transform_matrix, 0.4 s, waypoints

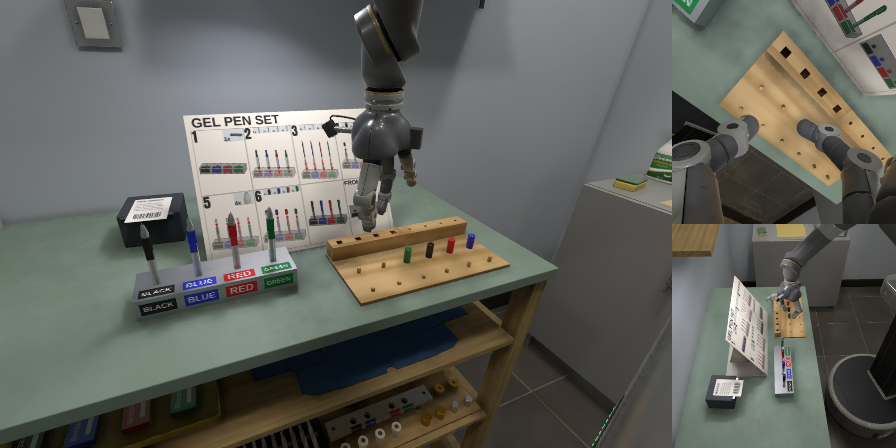R 560 -213 133, 2 -5 -100, 45 -89 6, 41, tips 0 -40 176, 30 125 157, 0 25 178, -30 125 157. Camera 169 194 389, 69 -56 -46, -62 -79 3
matrix: 0.894 0.447 0.019 0.560 0.448 -0.893 -0.053 -0.213 -0.006 0.056 -0.998 0.133; gripper: 0.041; thumb: 0.000 -0.040 0.176; index: 0.030 0.125 0.157; middle: 0.000 0.025 0.178; ring: -0.030 0.125 0.157

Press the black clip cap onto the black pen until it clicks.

matrix: 0.893 0.449 0.022 0.526 0.450 -0.891 -0.054 -0.298 -0.005 0.058 -0.998 0.095; gripper: 0.022; thumb: 0.000 -0.029 0.175; index: 0.030 0.124 0.157; middle: 0.000 0.018 0.177; ring: -0.030 0.124 0.157
